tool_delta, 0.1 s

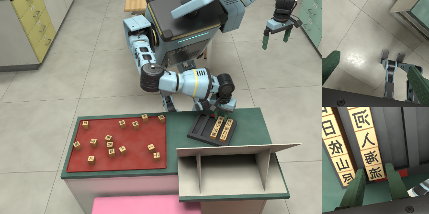R 206 1005 911, -1 100 0, -90 -1 43, 33. L 481 774 1160, 0 100 0, -92 0 -40, 110. Base. Camera 1056, -6 71 71, 100 8 0

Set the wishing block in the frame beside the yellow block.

R504507479500500500504 L500500500 B500500500
